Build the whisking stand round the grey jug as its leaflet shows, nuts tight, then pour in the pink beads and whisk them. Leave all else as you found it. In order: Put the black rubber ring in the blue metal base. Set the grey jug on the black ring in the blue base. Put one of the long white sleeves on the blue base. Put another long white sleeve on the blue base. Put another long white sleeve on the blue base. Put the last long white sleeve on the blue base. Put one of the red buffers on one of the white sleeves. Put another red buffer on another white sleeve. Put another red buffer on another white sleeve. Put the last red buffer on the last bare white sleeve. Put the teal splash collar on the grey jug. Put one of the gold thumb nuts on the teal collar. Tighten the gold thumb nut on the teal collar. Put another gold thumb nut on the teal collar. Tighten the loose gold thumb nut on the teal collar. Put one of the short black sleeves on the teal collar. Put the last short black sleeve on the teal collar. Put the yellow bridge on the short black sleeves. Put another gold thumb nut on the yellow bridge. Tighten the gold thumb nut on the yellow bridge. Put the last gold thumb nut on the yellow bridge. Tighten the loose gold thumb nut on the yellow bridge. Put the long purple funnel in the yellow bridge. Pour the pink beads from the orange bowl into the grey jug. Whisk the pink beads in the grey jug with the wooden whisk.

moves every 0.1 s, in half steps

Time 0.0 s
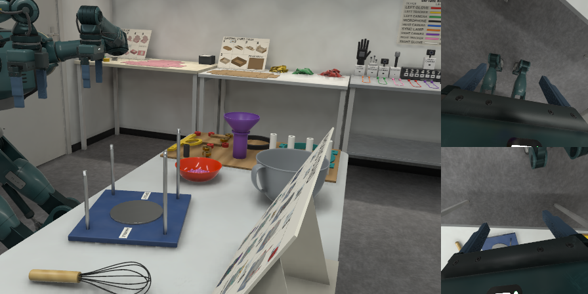C517 R383554508500600499505501600110e317507474 L396557596500600500496500400110e399527668

hold
R500496500 L500496500
R500482500e500482500 L500482500e500482500
R500466500e500464500 L500466500e500464500
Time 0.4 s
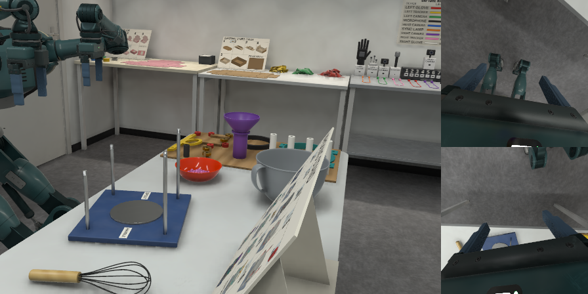C517 R383552508500600499505501600110e317506474 L396555596500600500496500400110e399525668

R500452500e500454500 L500452500e500454500
R500446500e499450502 L500446500e498450499
R500448500e499452502 L500448500e498452499
R500454500e500456500 L500456500e500456500
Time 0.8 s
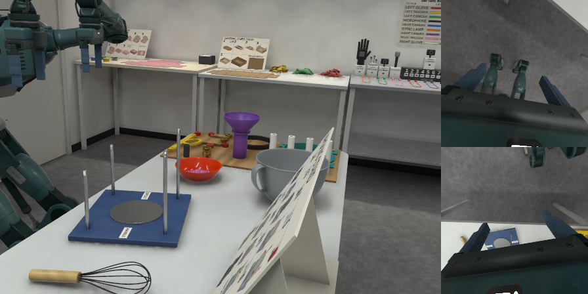C517 R383541508500600499505501600110e317496474 L396544596500600500496500400110e399515667

R500458500e500458500 L500458500e500458500
R500460500e500458500 L500460500e500460500
R500466500e501462498 L500466500e500462500
R500476500e502470497 L500478500e502472501
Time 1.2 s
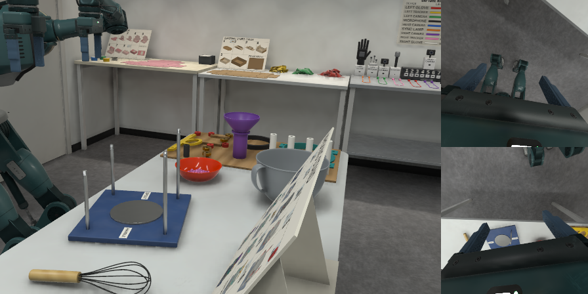C517 R383533508500600499505501600110e317487474 L396536596500600500496500400110e399506667

R500492500 L500492500
hold
hold
hold
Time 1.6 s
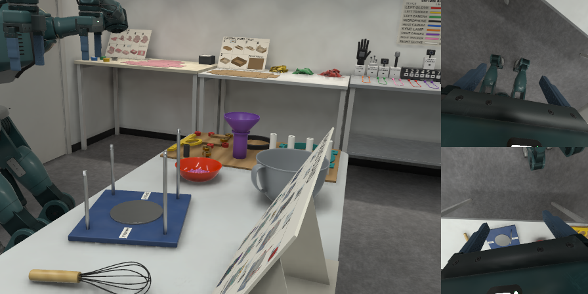C517 R383533508500600499505501600110e317485473 L396536596500600500496500400110e399505668

hold
B502499498
B507496493
B515490484
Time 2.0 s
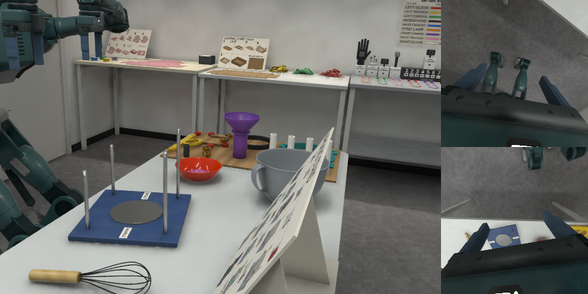C517 R383532506500600499506501600110e317485473 L397535594500600500495500400110e400505666

B524484474
B532478465
B540474457
B545470450
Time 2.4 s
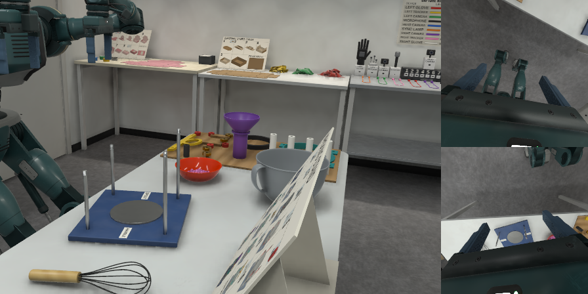C517 R386532488500600499517501599110e317485463 L409535573500600500484500401110e418505648

B550466444
B553463441
B557460438
B557460437
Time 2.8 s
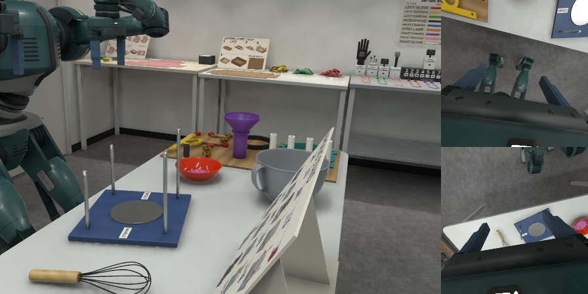C517 R387532458500600499534501594110e314485447 L425536538500600500467500406110e446505611

B557460436
B556461437
B553463441
B549466445
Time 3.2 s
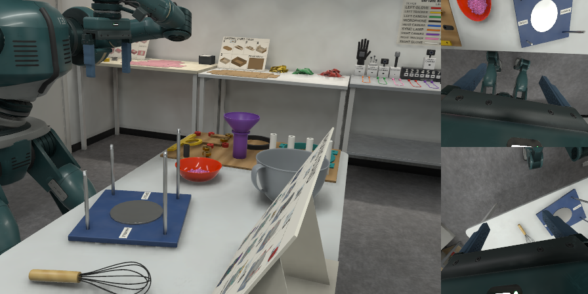C517 R382533428500600500550500586110e308485430 L433536500500600500450500413110e467505567

B544469451
B538474458
B532479465
B524485474
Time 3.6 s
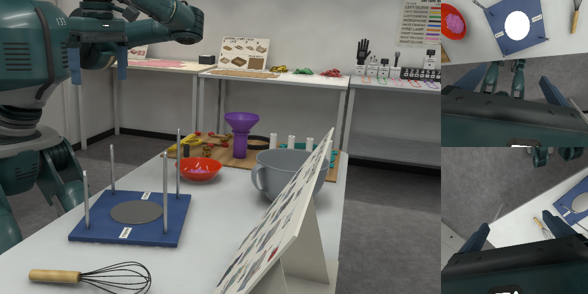C517 R375533409500600500560500580110e301485419 L435536474500600500440500420110e478505534

B515490484
B506496493
hold
hold
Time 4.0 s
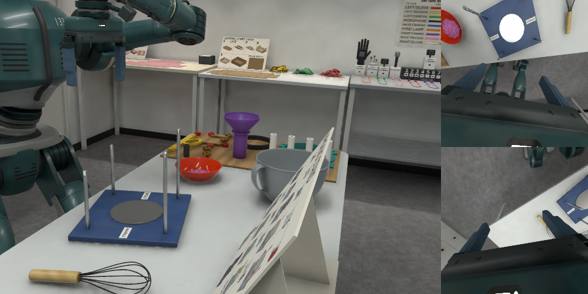C517 R374532406500600499562501579110e300485416 L435535470500600500439500421110e479505527

hold
hold
hold
hold
hold
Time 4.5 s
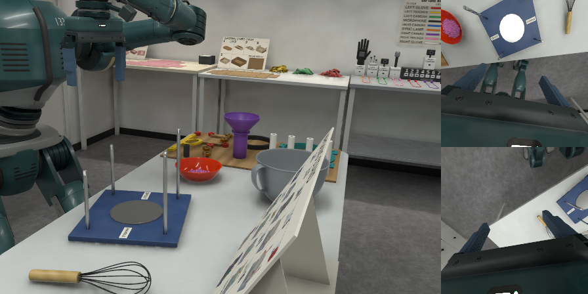C517 R374532406500600499562501579110e300485417 L435535470500600500439500421110e479505527

R502500497
R506502489498496496500
R512504481496492489500e494512498
R518508469492490484500e488516499
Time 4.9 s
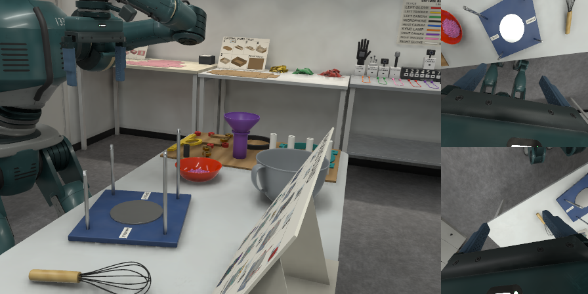C517 R376533403505600497559499581110e299486416 L435535470500600500439500421110e479505527

R525508456487486480500e490520497
R532508444484482475500e488526496
R537508433479476472500e486532495
R540506423470472470500e485538494
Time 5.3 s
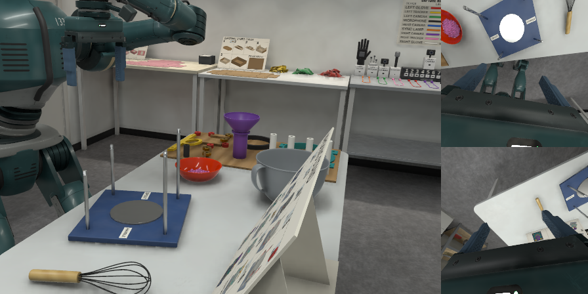C517 R381535393521597488548500587110e297491415 L435535470500600500439500421110e479505527

R542504414463468470500e486546492
R546500407457464471500e490548490
R548498401449460472500e493552490
R551494401439458475500
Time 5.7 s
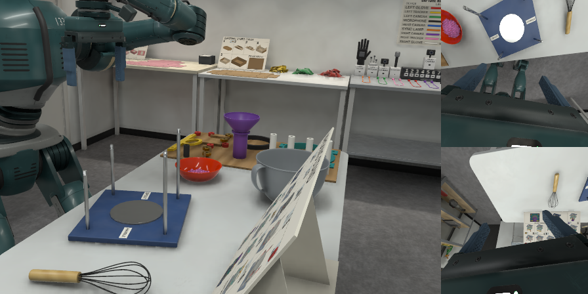C517 R391535371548581466523525594110e295501413 L435535470500600500439500421110e479505527

R554488403431454479500
R558484411424452485500e510560483
R563482425416452490500e513562482
R569480441408452494500e520562483
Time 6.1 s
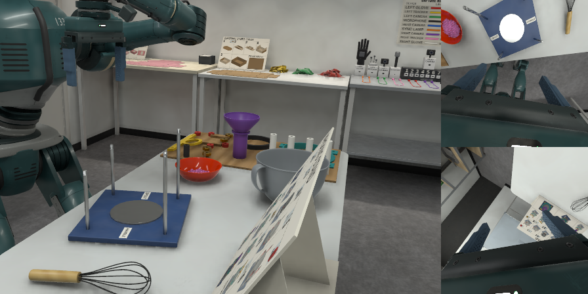C517 R403532353570551450497572569110e297514410 L435536470500600500439500421110e479505527

R576476462400452498500e526558482 Le498498499
R583474482394452501500e534554481
R591468508388452504500e543552479
R595470530382454504500e547548480
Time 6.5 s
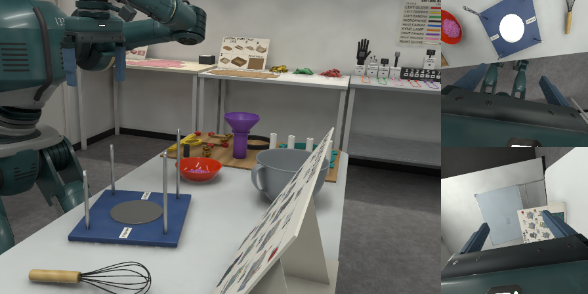C517 R421526350587514452482598496110e303526406 L435536470500600500439500421110e479505527

R591466548380456500500e552542481
R583462559382460497500e553534482
R568466563388464494500
R555472566392468492500
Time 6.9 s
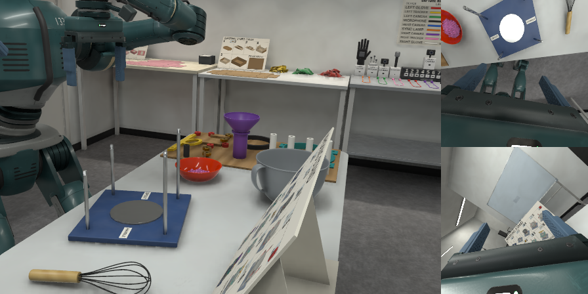C517 R437519362597483481495559420110e314533402 L435535470500600500439500421110e479505527

R547484570397470491500e548510486
R539496571406470490500e547504487
R531506573410470490500e543500489
R523518572417470491500e542500491
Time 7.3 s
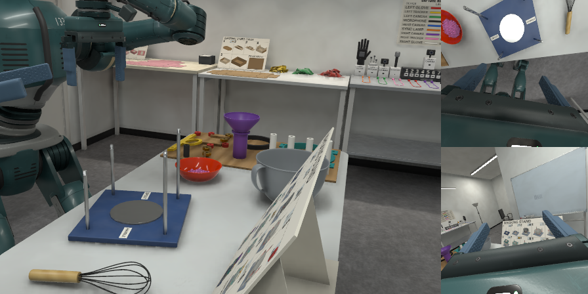C517 R445519377596476517516494401110e324535400 L435535470500600500439500421110e479505527

R516526569424470491500e539498491
R511532563433472493500e535498493
R507534555440472493500e531494495
R503534547448474493500e528492496
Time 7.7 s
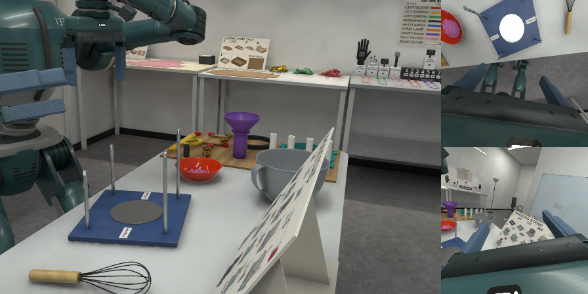C517 R447526390588487545533449421110e331534398 L435535470500600500439500421110e479505527

R500532537456476495500e525492496
R499530529465480497500e518496499
R496524522474484498500e517494498
R496516515481490498500
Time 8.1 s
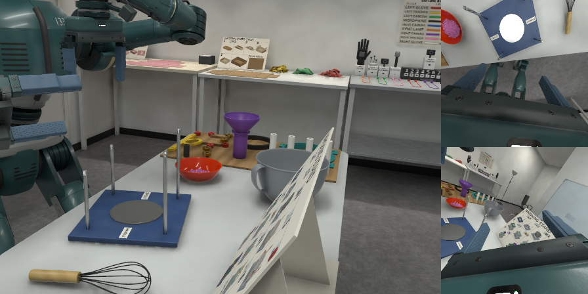C517 R447531395581498558541431440110e336533397 L435535470500600500439500421110e479505527

R498508509488494499500
hold
R500502500
hold
hold
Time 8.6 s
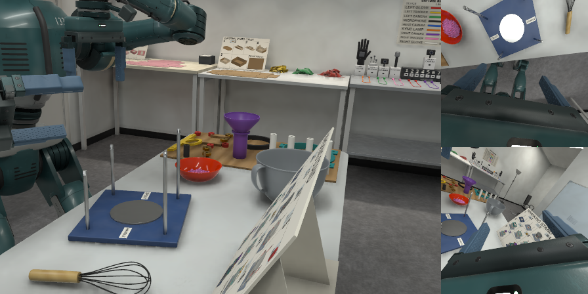C517 R447532396580500560542429443110e337532397 L435535470500600500439500421110e479505527

R500500500500498500460 L508490513500498500460e504484515
R500500500499498502460 L516482532500494500460e512466541
R500498500499500502460 L532486561500488500460e523456580
R500498500500500500460 L547500587500484500460e528456616
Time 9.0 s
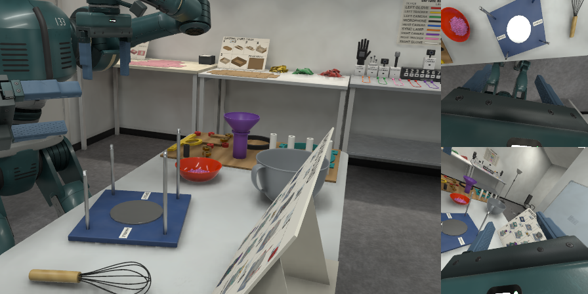C517 R447532396580501560543429444082e337532397 L440533479500600500444500417086e482499536

R502500501500500500460 L558512606500478500460e530480634
R502500501500500500460 L561520613502476501460e526512639
R500500500500500500460 L561526615502474501460
R500500500500500500460 L561530615500472500460
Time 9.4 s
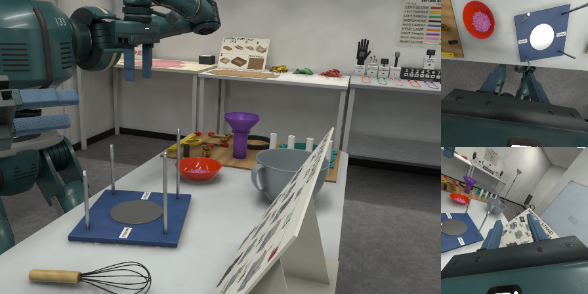C517 R447532396580500560543429444046e337532397 L453538502500600499459499409050e487499564

L563532617500468500500
L563532617502468501500
L563534617503468500500
L563536617503466500500
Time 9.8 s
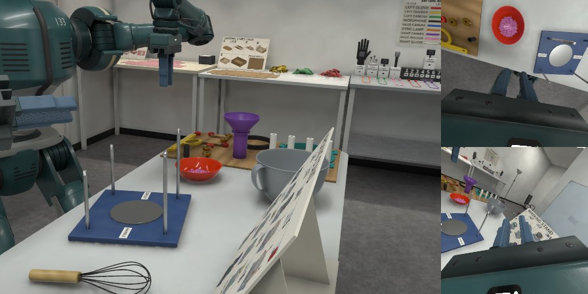C517 R447532396580501560543429444020e337532397 L465543524500600499478499402023e482509595

L562538614503466500500
L562538614503466500500
L562536614501464498500
L562538614501464498500
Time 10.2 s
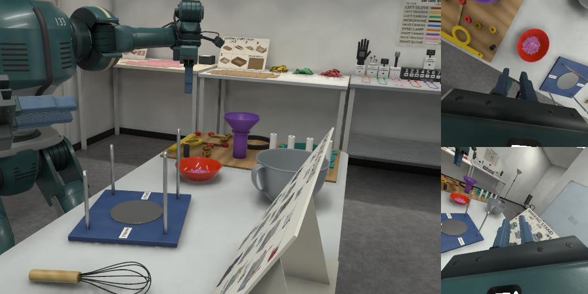C517 R447532396580501560543429444020e337532397 L480552551500600499507499400023e465516620

L562540614501464498500
L564540612500466500500e425510551
L564540612502466501500e436508539
Re499502502 L564542612503468500500e447508528
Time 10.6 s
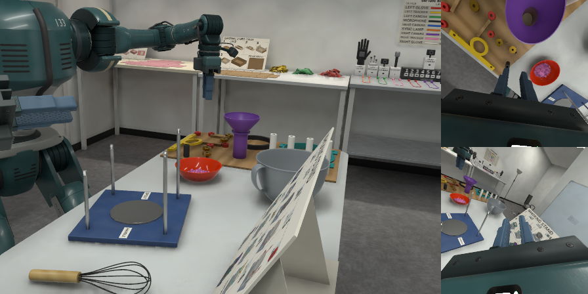C517 R447532396580501560543429444020e337533397 L492560571499600499529499404023e449518632

L564544612501468498500
L562544611501468498500
L564546612501470498500
L565548611501472498500e498500503
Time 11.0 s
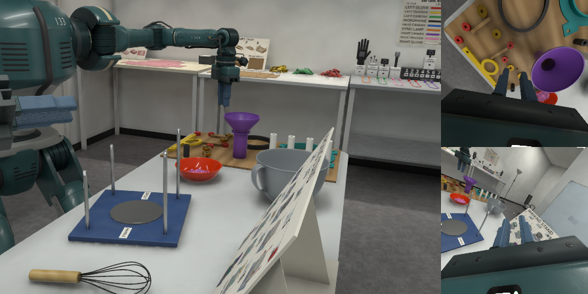C517 R447532396580501560543429444020e337533397 L507571598499600499552500415023e441518635

Re501496498 L563552609501474498500e507504498
L561554605501476498500e519504492
L556556599501480498500
L550558587501484498500
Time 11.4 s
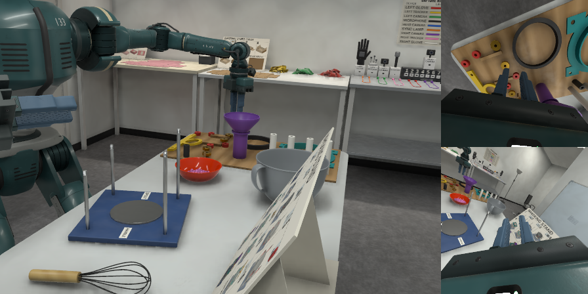C517 R447532396580501560543429444020e337532397 L519582619499600499565500424023e444519634

L537550560501490498500
L523540532
L512524514
hold
